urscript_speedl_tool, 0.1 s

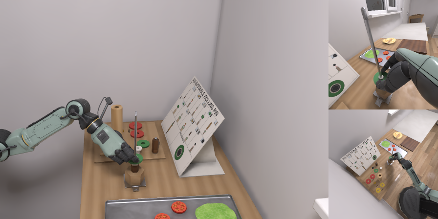R -73 720 1006, 62 74 26, 39 0 -92, 20, tips 19 28 149, 21 82 151, 8 53 79, -13 50 71. Camera 1643, 3 46 89, 100 -6 0

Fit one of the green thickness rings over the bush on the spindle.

speedl(in_tool([-0.017, -0.003, 0.014, 0.00, 0.00, 0.00]), a=5)
rq_move(244)
set_thumb([-0.005, -0.023, -0.001])
set_index([-0.003, 0.020, 0.001])
set_middle([0.008, -0.004, 0.022])
set_ring([0.000, 0.000, 0.010])
